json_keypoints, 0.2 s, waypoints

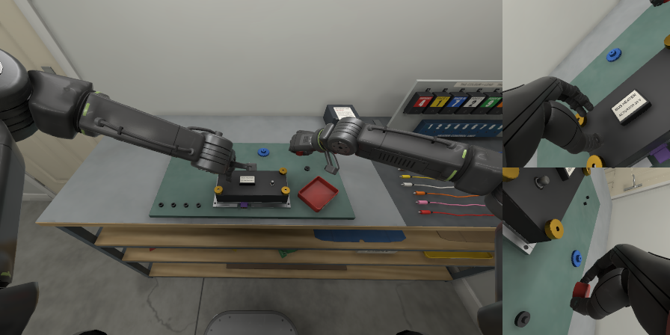R 593 -159 111, 49 -17 -85, 32 95 0, 11, tips 13 22 104, 14 53 105, 5 38 52, -9 35 47, -18 35 43. L 493 62 121, 0 0 -100, -100 1 0, 33, tips 13 -17 105, 20 -62 105, 5 -62 105, -8 -34 56, -18 -33 50. Base. Head 0 49. Camera 132 -1 560, 66 0 -75, 0 -100 0
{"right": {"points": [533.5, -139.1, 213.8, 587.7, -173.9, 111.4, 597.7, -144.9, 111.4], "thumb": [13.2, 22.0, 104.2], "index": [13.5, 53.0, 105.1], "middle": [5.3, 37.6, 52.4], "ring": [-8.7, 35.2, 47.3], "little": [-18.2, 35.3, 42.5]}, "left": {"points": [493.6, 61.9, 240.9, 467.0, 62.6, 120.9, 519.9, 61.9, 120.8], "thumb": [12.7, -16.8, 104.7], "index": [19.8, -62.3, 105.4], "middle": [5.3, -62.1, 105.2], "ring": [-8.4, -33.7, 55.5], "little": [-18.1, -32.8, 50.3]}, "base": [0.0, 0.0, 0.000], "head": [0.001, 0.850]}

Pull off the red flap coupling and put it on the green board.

{"right": {"points": [524.1, -140.6, 173.4, 597.0, -175.5, 84.2, 603.3, -156.5, 84.1], "thumb": [13.7, 33.4, 101.4], "index": [14.8, 43.4, 102.2], "middle": [5.2, 37.7, 53.2], "ring": [-8.9, 35.3, 47.2], "little": [-17.8, 35.3, 42.3]}, "left": {"points": [493.9, 61.9, 240.9, 467.2, 62.6, 121.0, 520.1, 61.9, 120.9], "thumb": [12.8, -16.3, 103.9], "index": [19.8, -62.2, 106.1], "middle": [5.3, -61.8, 105.1], "ring": [-8.4, -33.7, 55.6], "little": [-17.9, -32.8, 50.3]}, "base": [0.0, 0.1, 0.000], "head": [0.000, 0.850]}
